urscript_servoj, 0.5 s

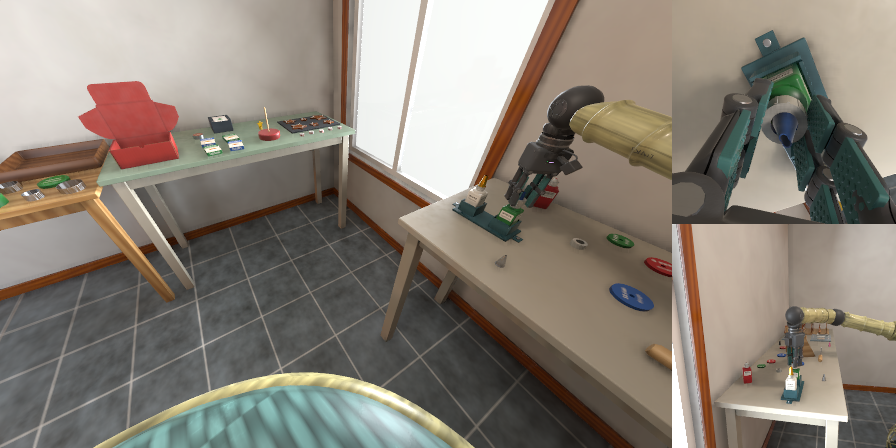R joints 104 9 88 65 103 96 -161, 865 111 974, 0 0 -100, -60 80 -1, 30. Torso joints 471. Base. Camera 108 63 1329, 52 57 -64, 74 -68 0
servoj([1.8236, 0.1558, 1.5326, 1.1383, 1.7923, 1.6789, -2.8017])
rq_move(187)
set_torso([0.471])
set_base([0.000, 0.000, 0.0000])

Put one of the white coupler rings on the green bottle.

servoj([1.8227, 0.1546, 1.5316, 1.1412, 1.7911, 1.6760, -2.7977])
rq_move(205)
set_base([0.000, 0.000, 0.0002])
